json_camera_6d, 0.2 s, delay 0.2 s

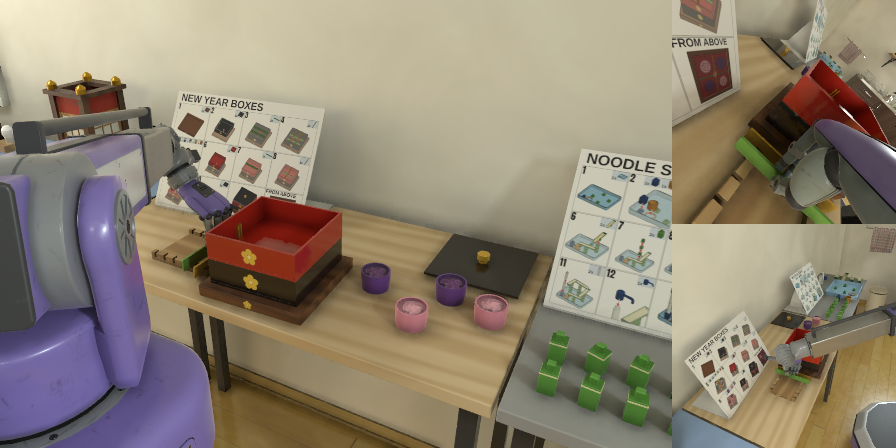R -253 30 1218, -1 89 45, 91 19 -36, 0, tips 15 40 122, 21 56 121, 4 54 123, -12 52 120, -28 52 106. Base. Camera 619, 0 -89 -45
{"arm": {"position": [-0.253, 0.030, 1.218], "rotation": [0.409, -0.408, 0.816, 0.913, 0.189, -0.362], "gripper": 0.000, "thumb": [0.015, 0.040, 0.122], "index": [0.021, 0.056, 0.121], "middle": [0.004, 0.054, 0.123], "ring": [-0.012, 0.052, 0.120], "little": [-0.028, 0.052, 0.106]}, "base": [0.000, 0.000, 0.000]}

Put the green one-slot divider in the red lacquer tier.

{"arm": {"position": [-0.250, -0.037, 1.182], "rotation": [0.368, -0.415, 0.832, 0.930, 0.171, -0.326], "gripper": 0.000, "thumb": [0.016, 0.052, 0.117], "index": [0.021, 0.051, 0.119], "middle": [0.004, 0.049, 0.121], "ring": [-0.012, 0.049, 0.119], "little": [-0.028, 0.052, 0.106]}, "base": [0.000, 0.000, 0.000]}
